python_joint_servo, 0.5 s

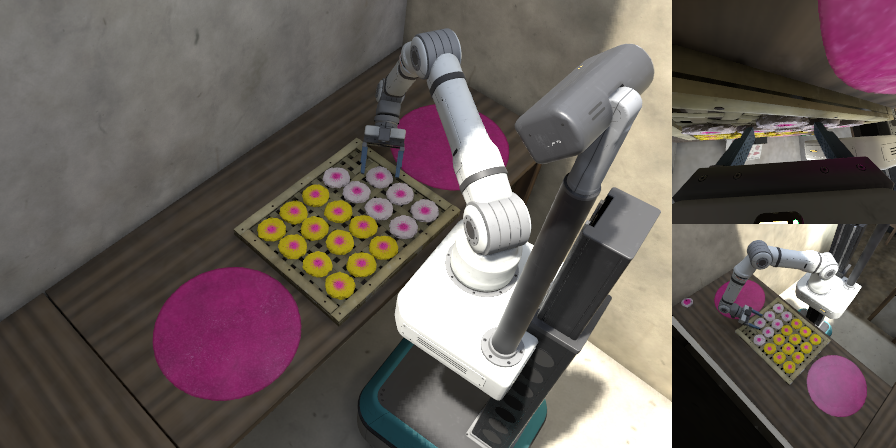R joints 34 63 87 22 85 13, 458 -171 44, -41 73 -54, -87 -49 0, 85. Torso joints 544. Base. Camera -155 822 1360, 36 -47 -80, -79 -62 1
arm.servo_j([0.599, 1.095, 1.513, 0.384, 1.491, 0.226])
arm.gripper.move(0.085)
torso.move(0.544)
base.move(0.000, 0.000, 0.000)

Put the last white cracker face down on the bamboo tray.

arm.servo_j([0.572, 0.946, 1.533, 0.214, 1.363, 0.366])
arm.gripper.move(0.090)
